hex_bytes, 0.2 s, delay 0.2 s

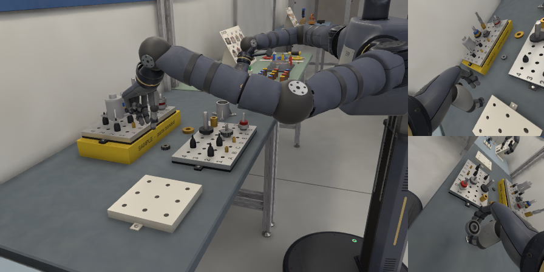R 139 406 1342, 0 100 1, -54 1 -84, 36, tips 15 21 124, 24 72 125, 6 72 125, -10 43 56, -22 42 51. L -163 312 825, 0 100 0, 61 0 -80, 31, tips 15 -23 124, 24 -69 125, 6 -70 125, -10 -40 66, -22 -39 59. Base. Camera 504, -2 40 92, 100 4 0

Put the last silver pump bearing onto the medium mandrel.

927A1479C7EB8057BDC6D800800800800800800800800800800800800800800800800800800800800800AC6800800800800800800800800800800800800800800800800800800
